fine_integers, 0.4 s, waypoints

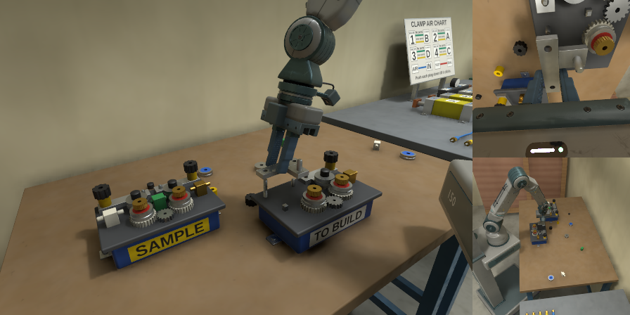R 459 -59 125, 18 23 -96, -79 61 -1, 23. Base. Camera 345 397 359, 36 -83 -42, -92 -38 -5
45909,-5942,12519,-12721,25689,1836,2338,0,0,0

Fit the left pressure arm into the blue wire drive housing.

45858,-5881,10016,-12718,25714,1958,7,6,0,-1
